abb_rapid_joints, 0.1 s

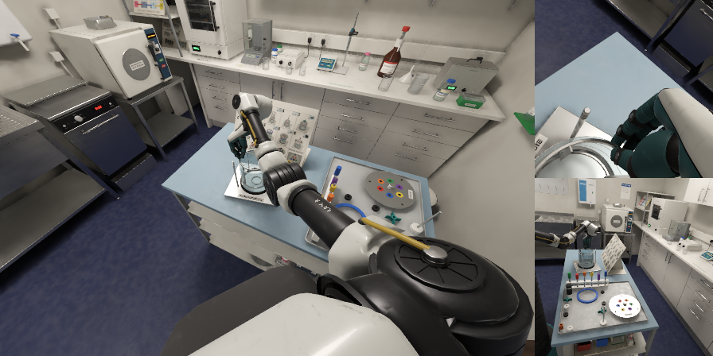R joints 56 2 54 30 -98 -44, 617 -170 168, -21 -1 -98, 59 79 -13, 0, tips 15 41 124, 21 53 125, 4 53 125, -13 46 120, -28 50 109. Torso joints 449. Base. Head -25 50. Camera 63 -36 688, 58 -27 -77, -42 -91 0
MoveAbsJ [56.2,2.4,54.3,30.1,-97.6,-43.9], vmax, fine, tool0;
g_MoveTo 0.0;
Set_thumb [15.1,40.8,123.9];
Set_index [20.9,53.4,125.3];
Set_middle [3.6,52.9,124.7];
Set_ring [-12.7,45.6,119.7];
Set_little [-27.7,49.8,109.3];
Set_torso [449.4];
Set_base [0.0,0.0,0.0];
Set_head [-25.0,49.9];

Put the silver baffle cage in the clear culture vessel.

MoveAbsJ [56.2,2.4,54.2,30.0,-97.6,-43.9], vmax, fine, tool0;
g_MoveTo 0.1;
Set_thumb [15.0,43.8,122.9];
Set_index [20.9,52.0,124.8];
Set_little [-27.6,50.3,109.2];
Set_head [-24.9,49.9];
